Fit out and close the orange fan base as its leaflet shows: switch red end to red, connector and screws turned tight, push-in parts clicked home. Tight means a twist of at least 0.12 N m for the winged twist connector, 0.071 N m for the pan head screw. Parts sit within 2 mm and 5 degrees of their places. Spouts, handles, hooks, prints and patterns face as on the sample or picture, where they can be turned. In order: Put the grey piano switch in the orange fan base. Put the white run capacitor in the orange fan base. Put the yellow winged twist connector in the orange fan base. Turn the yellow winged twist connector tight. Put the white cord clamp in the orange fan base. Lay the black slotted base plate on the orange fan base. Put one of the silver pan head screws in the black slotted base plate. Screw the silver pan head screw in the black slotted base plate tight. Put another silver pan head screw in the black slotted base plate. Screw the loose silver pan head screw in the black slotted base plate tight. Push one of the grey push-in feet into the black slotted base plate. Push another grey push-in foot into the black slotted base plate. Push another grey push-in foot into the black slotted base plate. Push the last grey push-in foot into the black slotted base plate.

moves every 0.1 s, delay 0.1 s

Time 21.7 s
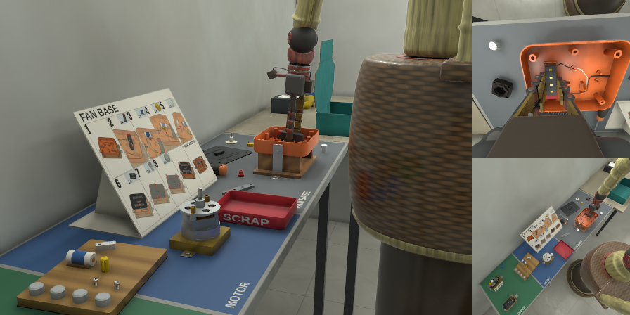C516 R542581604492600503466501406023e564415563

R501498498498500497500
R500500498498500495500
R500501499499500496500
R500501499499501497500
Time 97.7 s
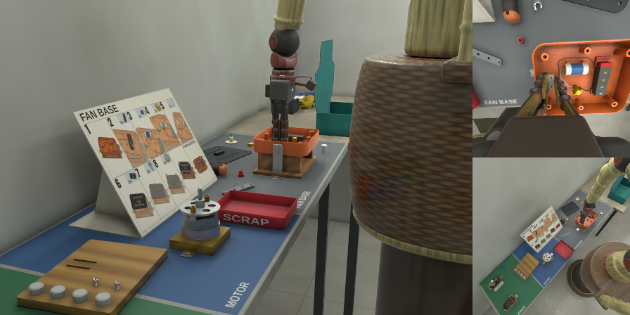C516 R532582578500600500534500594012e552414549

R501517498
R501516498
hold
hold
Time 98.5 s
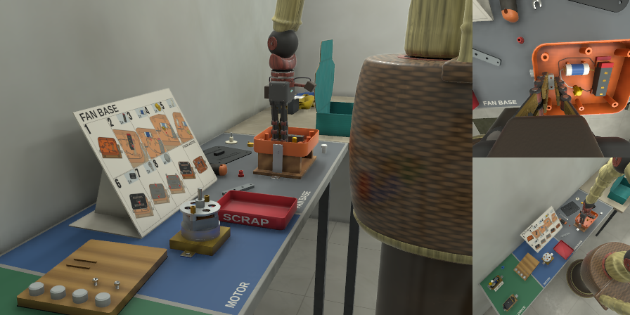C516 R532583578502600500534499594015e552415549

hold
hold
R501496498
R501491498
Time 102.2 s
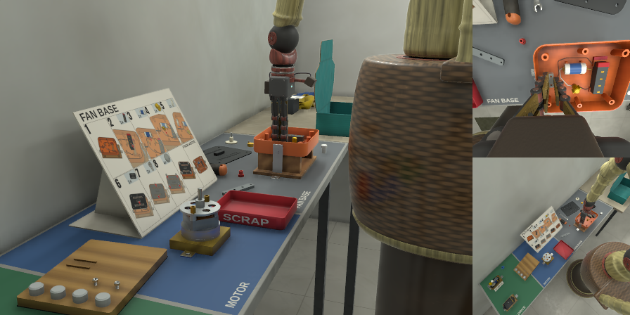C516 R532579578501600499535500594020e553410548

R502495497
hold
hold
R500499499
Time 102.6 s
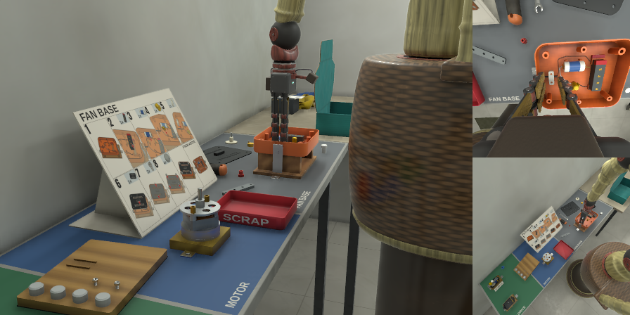C516 R532577577500600499535500594030e554410547

hold
R500496499
R500491499
R500483499
R500474499500499500500
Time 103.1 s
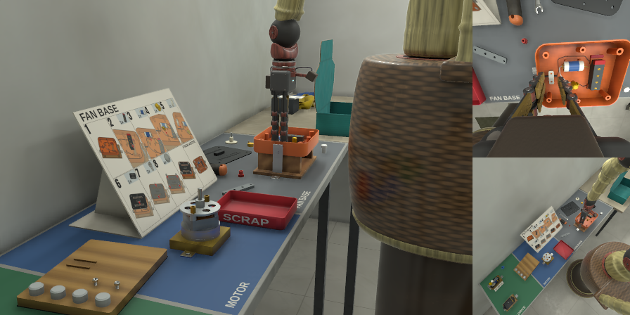C516 R532574577500600500535500594030e555407546

R496469503500496500500
R489469510500491500500
R484477516500487500500
R480486520500484500500
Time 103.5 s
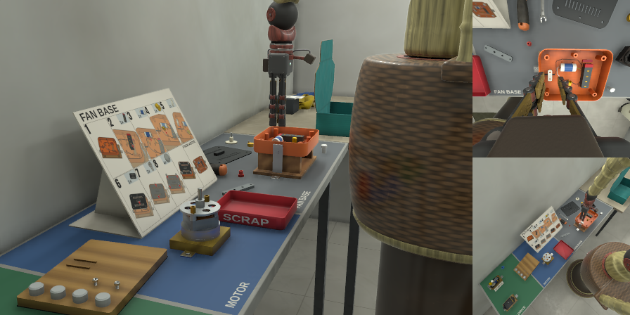C516 R528563581500600500523500597030e556400542

R477494523500482500500
R475497526500482500500
R473497528501481500500
R472497528501481500500
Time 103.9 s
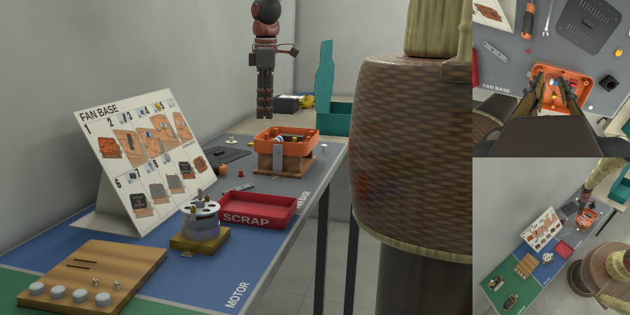C516 R517562592501600499497501600030e552404546

R471498528501481500500
R470498529501482501500
R470499530501482501500
R470502531501482501500
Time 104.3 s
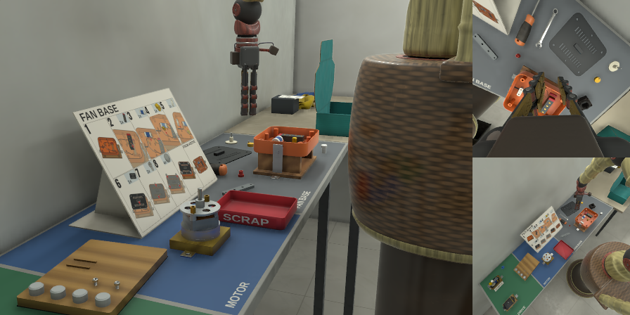C516 R504561605500600500470500595030e546412551

R473508527500482500500
R477515522501483500500
R482521517501482501500
R486526514501482501500
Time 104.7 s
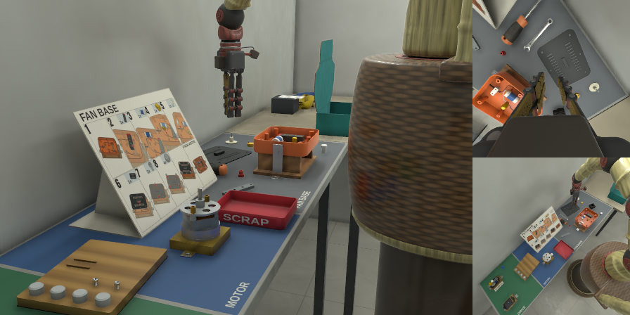C516 R494568615501600499446501584030e540424557

R488530512501481501500
R488536511501481501500
R489537510501482501500
R491534509501484500500
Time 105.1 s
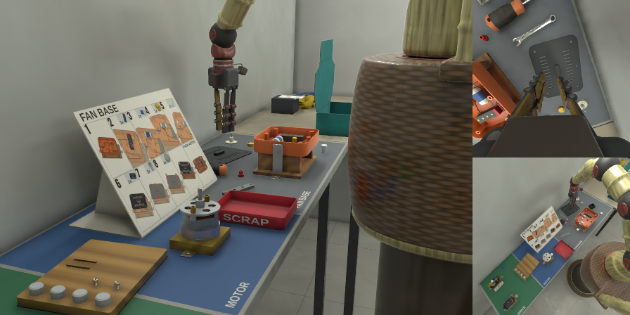C516 R488583621500600499425501566030e536441561

R493526506501487500500
R495516503501492501500
R498507501501496501500
hold
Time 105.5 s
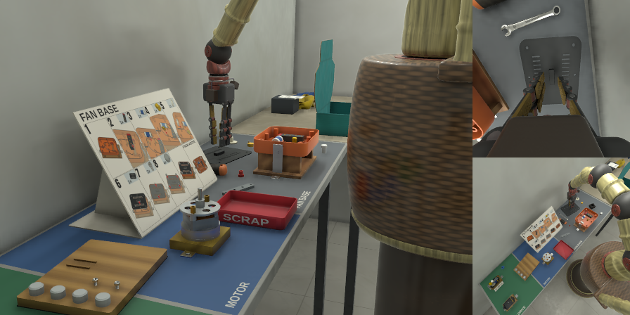C516 R486592623500600499417501555030e534450563

R501499498
hold
hold
hold
R501503499
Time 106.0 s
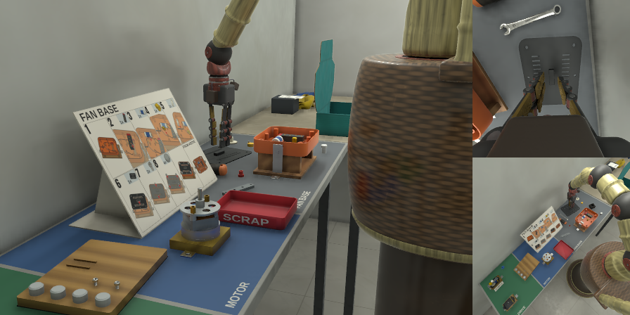C516 R486592623500600500417500555030e534450563

R501508499
R501512499500499500500
R500512500
R501512499
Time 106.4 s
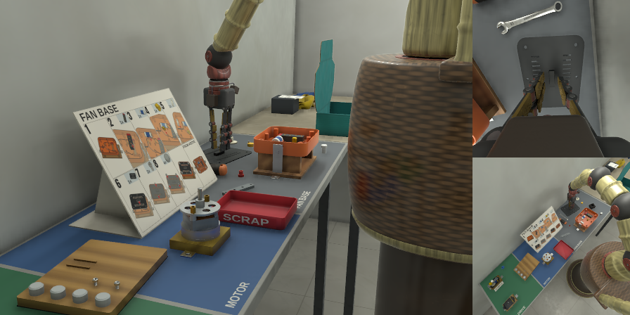C516 R486596624500600500416501555030e534455564

R501510498
hold
hold
R501499498500500500490
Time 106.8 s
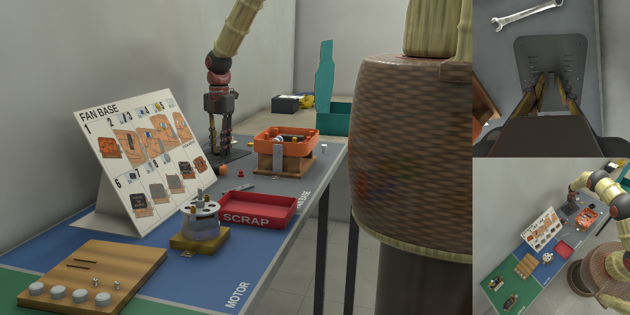C516 R486599624500600500416500555030e534457564

R501497498500500500490
R501497498501500500490
hold
hold
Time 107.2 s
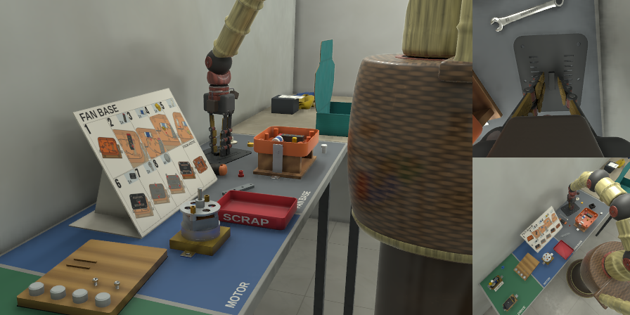C516 R486599624500600500416500555030e534456564

R500497499
R500498499500500500485
R500498499
hold
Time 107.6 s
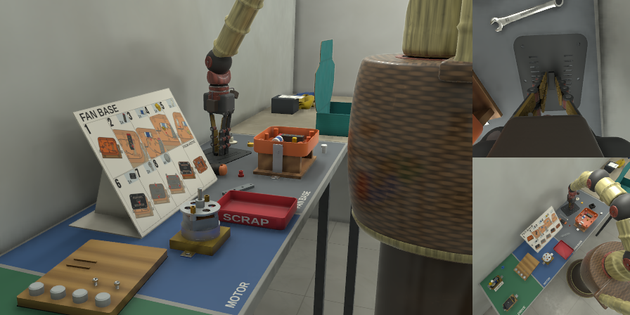C516 R486599624500600500416500555014e534456564

R501497499
R501493499
R501487498
R501478497
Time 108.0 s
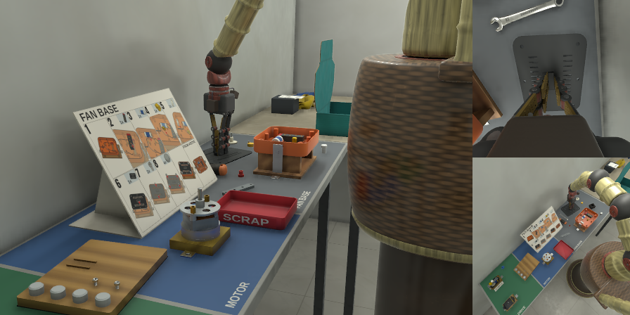C516 R486598624500600500416500555014e534454564

R504469495500499500500
R508460492500498500500
R512453489500497500500
R515450487499496500500
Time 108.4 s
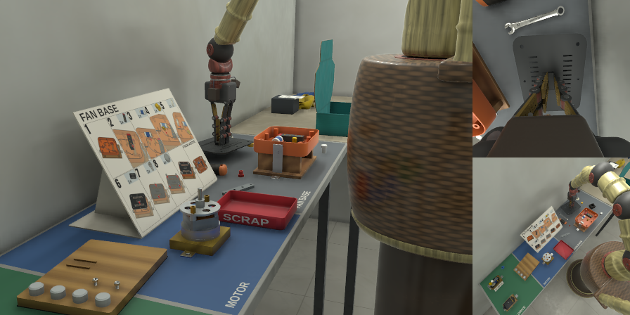C516 R488585622500600501415499553014e537439561

R518450485499495500500
R522454482499495499500
R526460478499495499500
R532472473499496499500
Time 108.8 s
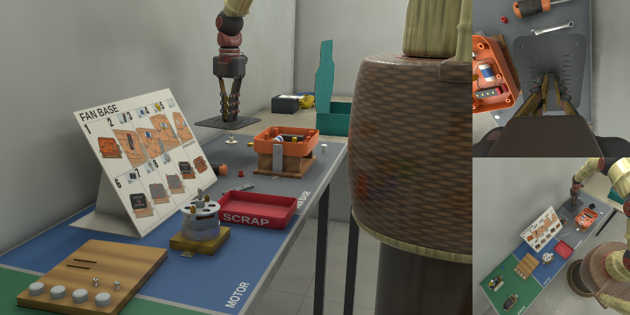C516 R497566615500600501412499547014e544419555

R538485468499496499500
R541495465500496499500
R541497465500496500500
R541498465499496499500
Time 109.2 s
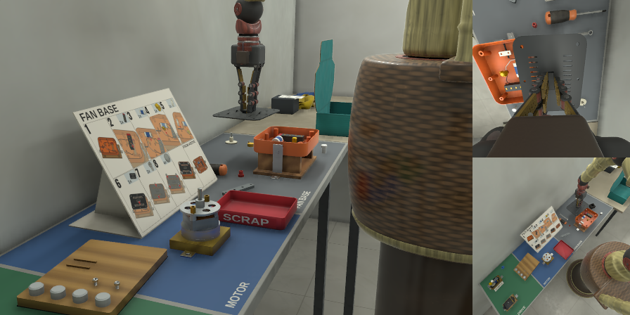C516 R512561603500600501409499542014e552407549

R541498466499495499500
R540499467499495499500
R537500470499496499500
R525508478
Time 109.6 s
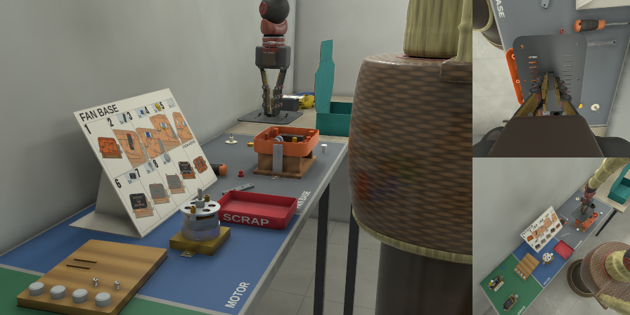C516 R530561589500600500406500535014e560400544

R513516488
R504516496500499500500
R501511499
R500504499
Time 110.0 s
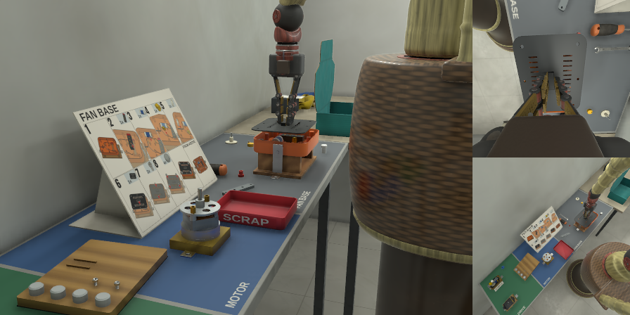C516 R535567585500600499406500534014e559404547

hold
hold
R501497498
hold
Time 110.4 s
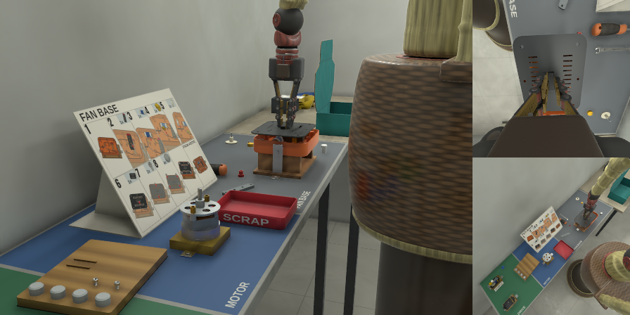C516 R535568585500600500406500533014e559404547

R502499503
R503500507
R506501513500501499500
R508502516501501499500
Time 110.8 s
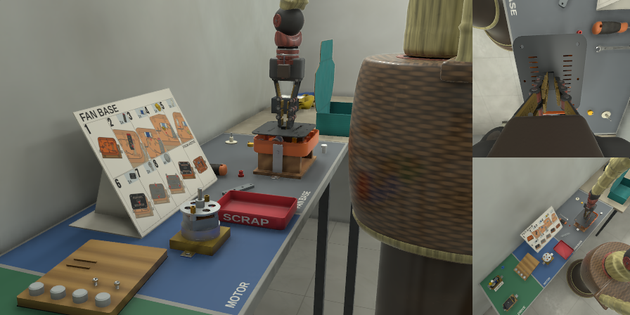C516 R536569587500600499406500534014e560405549

R507504515
R505505509
R502506503
R500506499
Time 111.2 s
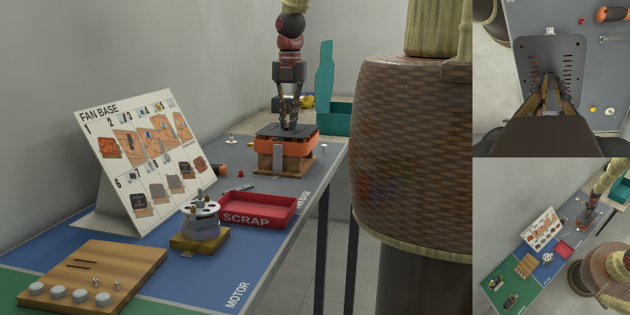C516 R538572593501600500406501534014e561409552

R500506498
R500505499
R501503499
R501500498
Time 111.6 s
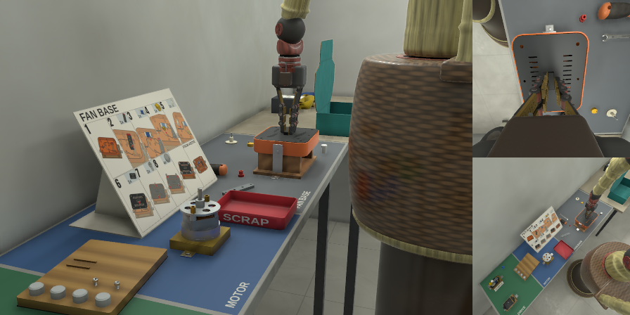C516 R538575593501600500406501534014e560411553

hold
hold
R501500498500500500510
R501500498500500500506
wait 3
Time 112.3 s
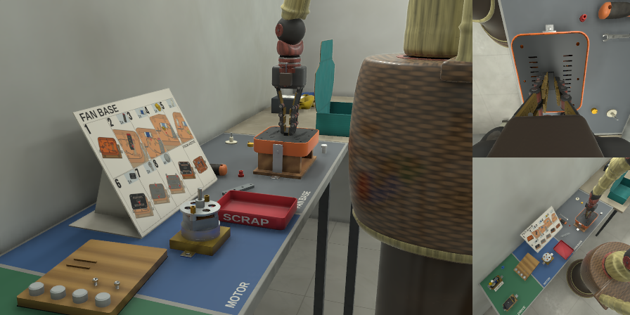C516 R538575593501600500406501534015e560411553

hold
hold
hold
R500496499
R500491499
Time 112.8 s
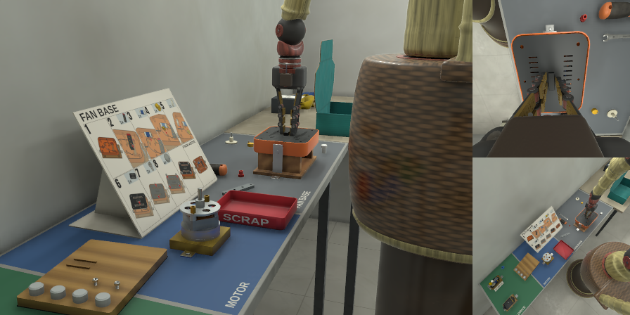C516 R538575593501600500406501534020e560411553

R500482499
R500473497
R494470490
R485474478500499500500
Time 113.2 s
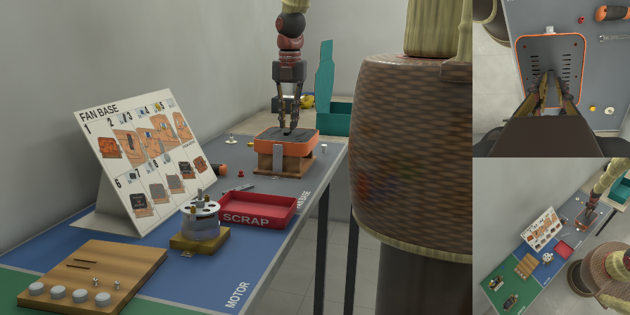C516 R538567593501600500406501534020e562404549

R476482466500498500500
R469490459500498500500
R466496455499498500500
R466499453499498500500
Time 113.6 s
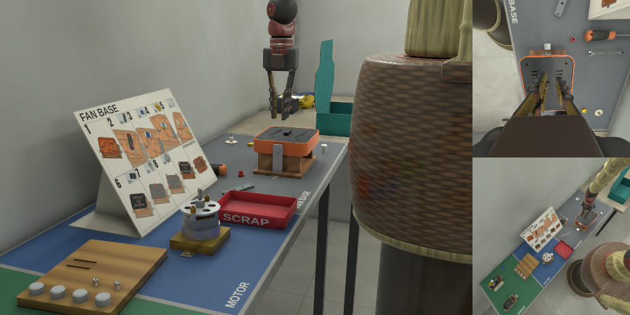C516 R527561578501600501405501532020e555398538

R467499454499498501500
R468499454499498501500
R467499454499498501500
R466499454499498501500
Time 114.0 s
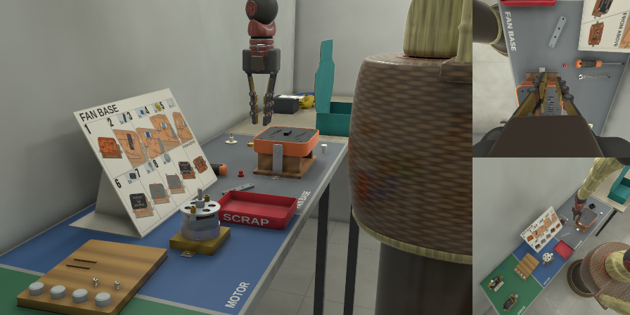C516 R513561559501600501404501529020e546397527

R466499454499498501500
R467499454499498501500
R467499454499498501500
R467499454499498500500
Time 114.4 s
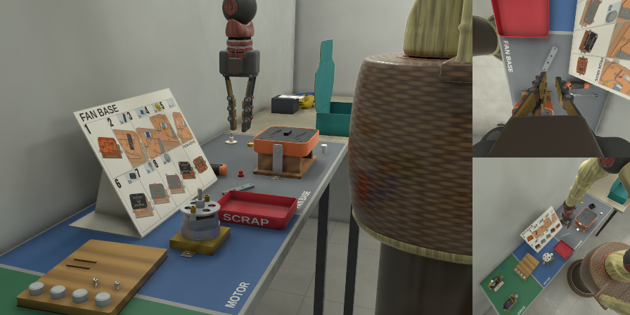C516 R499561540501600501403501526020e537397515

R467499454499498500500
R466499455499498501500
R467499455499498501500
R468499454499498501500
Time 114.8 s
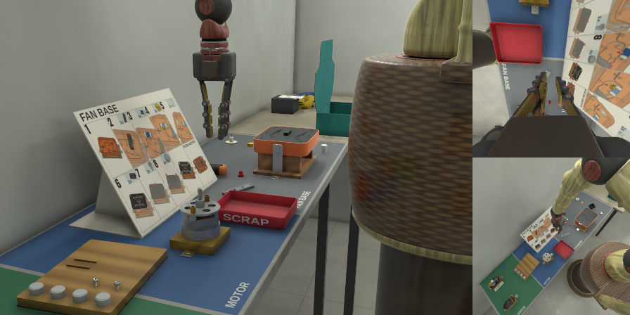C516 R485562520501600501403501523020e530399502

R468498454499498501500
R469498454499498501500
R470499453498498501500
R470499453498498501500
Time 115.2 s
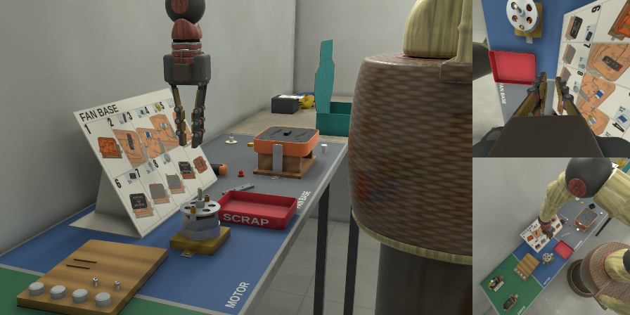C516 R472562500501600501402501520020e524401490

R472499452499498501500
R473498451499498501500
R475498450499498500500
R477498449499498501500
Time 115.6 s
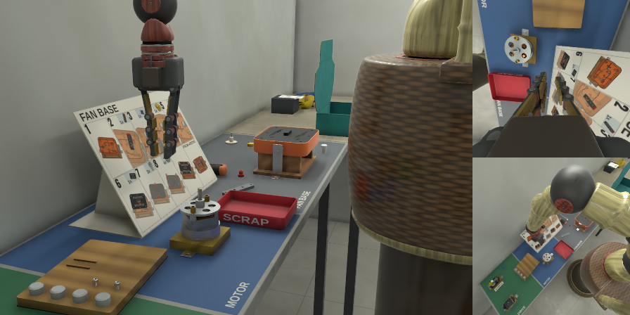C516 R461562480501600501401501517020e519405478

R480499448499498501500
R483498448499498501500
R486498447499498500500
R489498446499498500500
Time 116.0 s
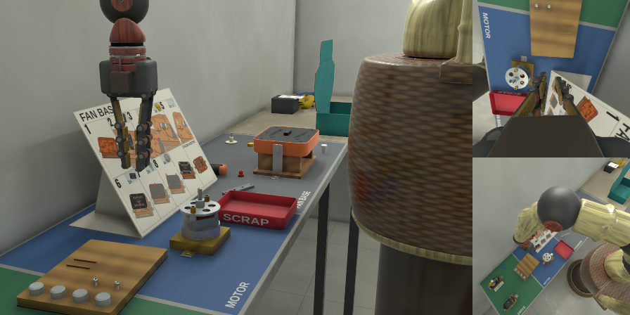C516 R452562457501600501401501514020e516409465

R490501446499498501500
R491505446499498501500
R493513451499498500500
R493520458499498500500
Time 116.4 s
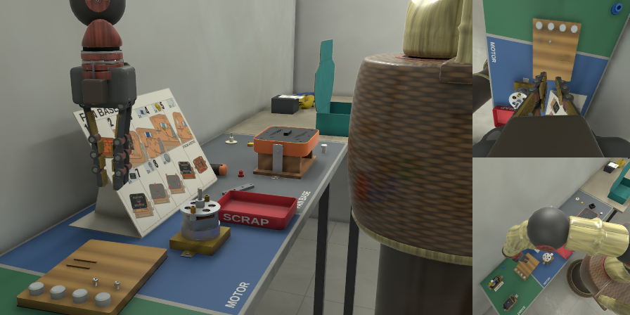C516 R448564434501600501401501511020e514415453

R496529467499498500500
R497535474499498501500
R498536480499498501500
R499534484
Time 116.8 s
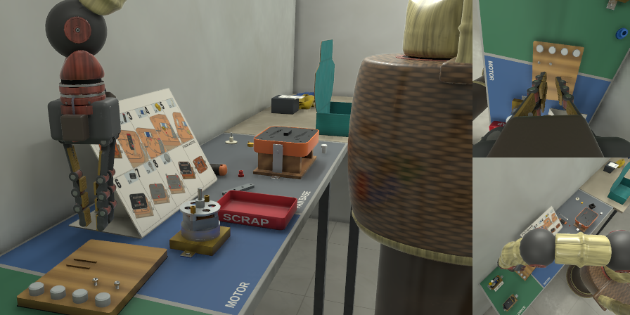C516 R446577421501600501400501509020e509429444

R500528489499499501500
R500519494
R501508497
R501501499
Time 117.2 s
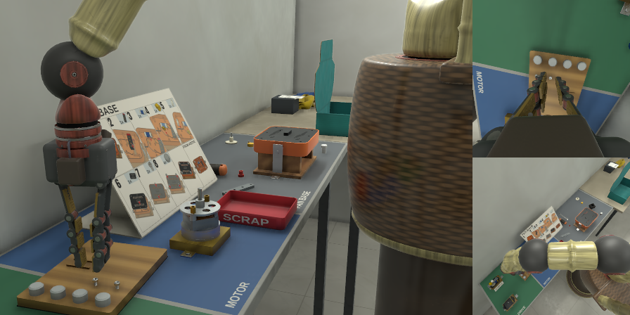C516 R445588416501600500400501507020e507437442

hold
hold
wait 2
R501498502
hold
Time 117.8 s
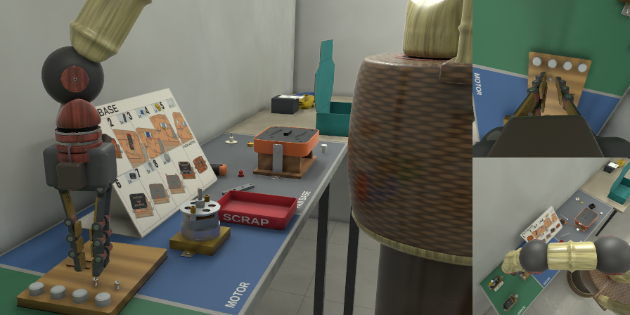C516 R445588416501600500400501507020e507437442

R502498502
hold
hold
R502501499
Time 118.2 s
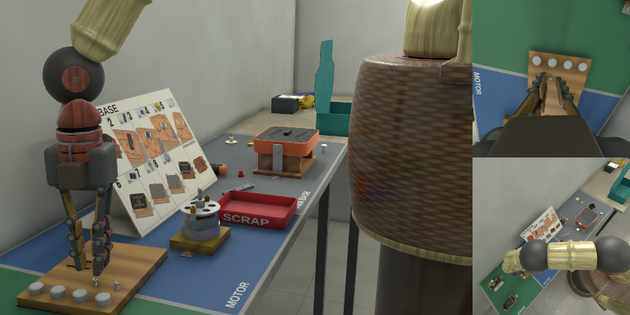C516 R445588417501600500400501507020e507437442

R503504499
R504508499
R503510500500500501500
R503510500
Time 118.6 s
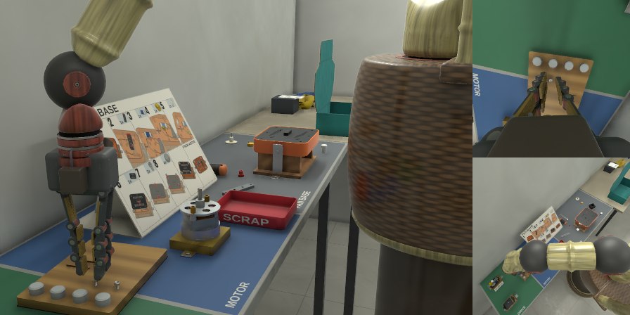C516 R446591416501600500400501507020e507438441

R502507500
R502502500
hold
Re494505499
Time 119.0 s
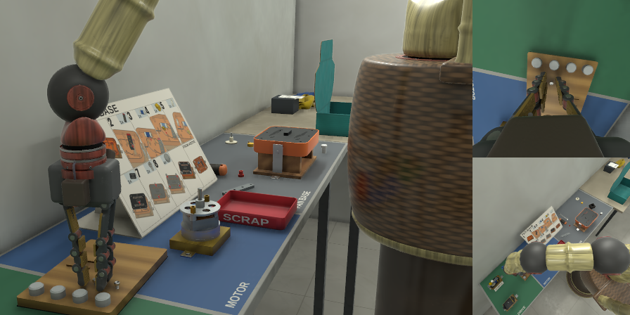C516 R446595416500600500400500507020e506441441

hold
hold
R501499501500500500480
hold
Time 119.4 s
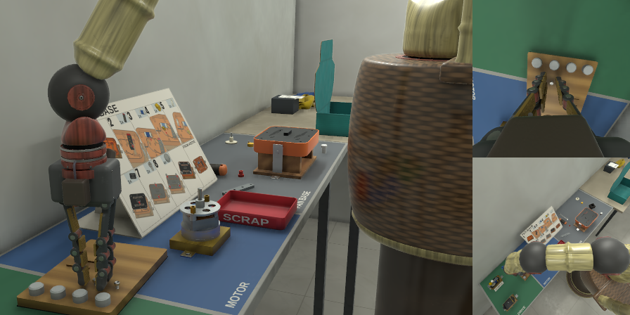C516 R446594416500600500400500507020e506441441

hold
hold
R502498500
hold
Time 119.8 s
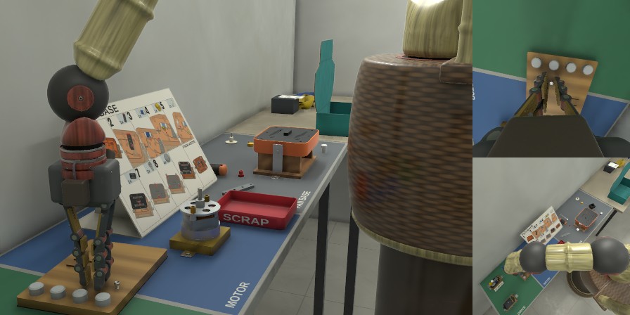C516 R446595416500600500400500507009e506441441

hold
hold
R501497500
R501492501
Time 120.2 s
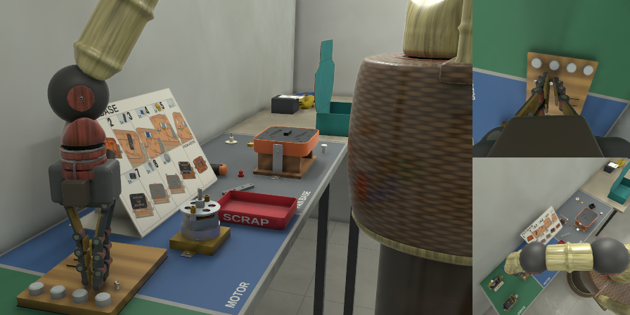C516 R446595416500600500400500507008e506441441

R502486501
R503476504
R503466507500499500500
R504455513500498500500
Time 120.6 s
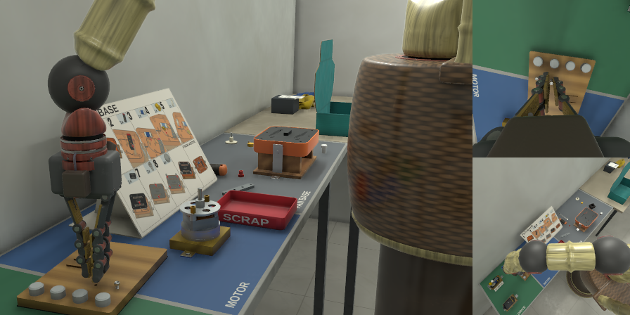C516 R447588417500600500400500507007e508433442

R507449519500498500500
R509450528500498499500
R511456536501497499500
R514468544501497499500
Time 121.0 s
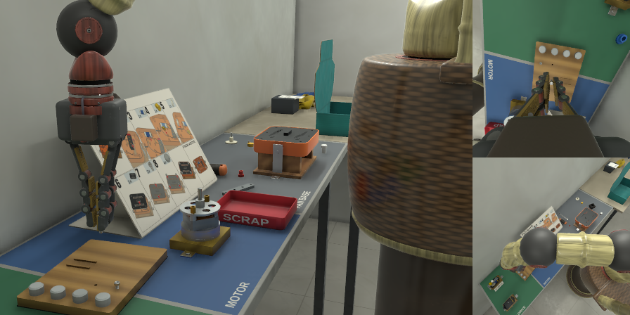C516 R449568426499600499400499504007e514415451

R515479551501497499500
R517490556500497499500
R517496557
R518499557501498500500
